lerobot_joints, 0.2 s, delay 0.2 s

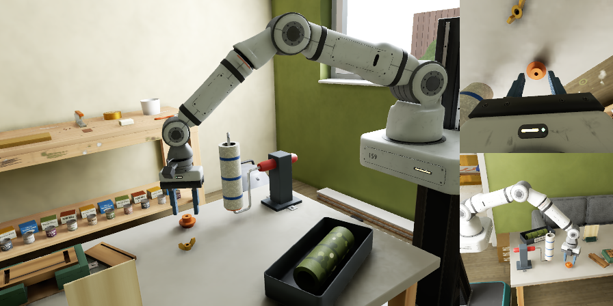R joints 17 63 69 0 49 -75, 704 -203 50, 0 0 -100, 85 -53 0, 48. Torso joints 570. Base. Camera 951 632 467, -41 -86 -29, -89 45 -8
{"j1.pos": 17.4, "j2.pos": 62.8, "j3.pos": 68.6, "j4.pos": -0.4, "j5.pos": 48.8, "j6.pos": -75.1, "grip.pos": 44, "t1.pos": 569.9, "forward.pos": 0.0, "left.pos": 0.0, "turn_left.pos": 0.0}

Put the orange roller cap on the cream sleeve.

{"j1.pos": 17.3, "j2.pos": 64.5, "j3.pos": 68.0, "j4.pos": -0.4, "j5.pos": 47.7, "j6.pos": -75.1, "grip.pos": 7, "t1.pos": 569.9, "forward.pos": 0.2, "left.pos": 0.0, "turn_left.pos": 0.0}
